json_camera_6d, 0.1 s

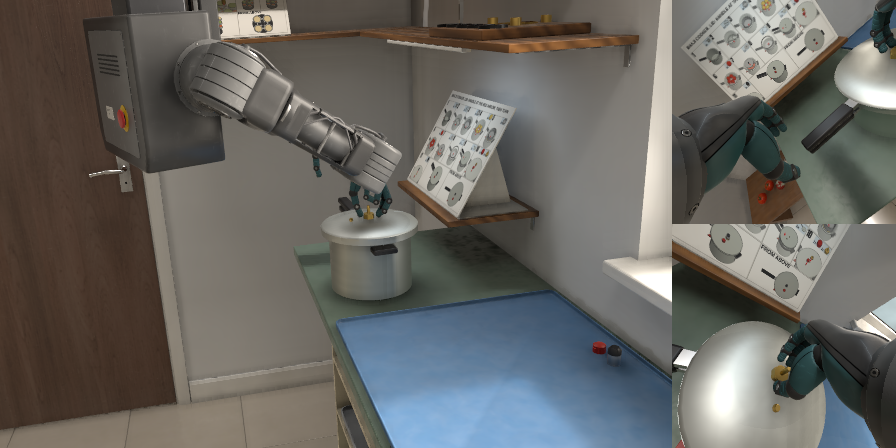R 85 -31 1673, 5 95 30, 100 -3 -6, 31, tips 12 23 124, 23 69 125, 6 69 124, -10 43 56. L -11 -150 1912, 6 95 31, -100 7 -2, 60, tips 15 -9 124, 21 -84 125, 4 -84 125, -12 -85 122. Base. Camera 687, -6 -95 -31
{"right": {"position": [0.085, -0.031, 1.673], "rotation": [0.046, -0.301, 0.952, 0.998, -0.032, -0.058], "gripper": 0.031, "thumb": [0.012, 0.023, 0.124], "index": [0.023, 0.069, 0.125], "middle": [0.006, 0.069, 0.124], "ring": [-0.010, 0.043, 0.056]}, "left": {"position": [-0.011, -0.150, 1.912], "rotation": [0.040, 0.310, -0.950, -0.997, 0.073, -0.018], "gripper": 0.060, "thumb": [0.015, -0.009, 0.124], "index": [0.021, -0.084, 0.125], "middle": [0.004, -0.084, 0.125], "ring": [-0.012, -0.085, 0.122]}, "base": [0.000, 0.000, 0.000]}

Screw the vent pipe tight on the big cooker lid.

{"right": {"position": [0.084, -0.031, 1.673], "rotation": [0.045, -0.301, 0.952, 0.998, -0.033, -0.058], "gripper": 0.039, "thumb": [0.015, 0.018, 0.124], "index": [0.023, 0.073, 0.125], "middle": [0.006, 0.073, 0.125], "ring": [-0.010, 0.041, 0.063]}, "left": {"position": [-0.011, -0.150, 1.912], "rotation": [0.040, 0.310, -0.950, -0.997, 0.073, -0.018], "gripper": 0.060, "thumb": [0.015, -0.009, 0.124], "index": [0.021, -0.085, 0.125], "middle": [0.004, -0.084, 0.125], "ring": [-0.012, -0.085, 0.121]}, "base": [0.000, 0.000, 0.000]}
